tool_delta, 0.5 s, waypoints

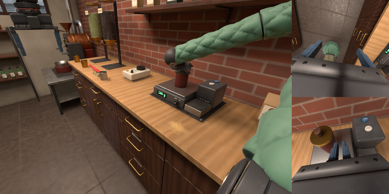R 255 269 804, 58 57 58, 71 -1 -70, 12. L -402 93 549, 0 100 0, 77 0 64, 110. Camera 1387, 0 48 88, 100 0 0

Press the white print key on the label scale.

R526598539513482489488 L500500500500500500500
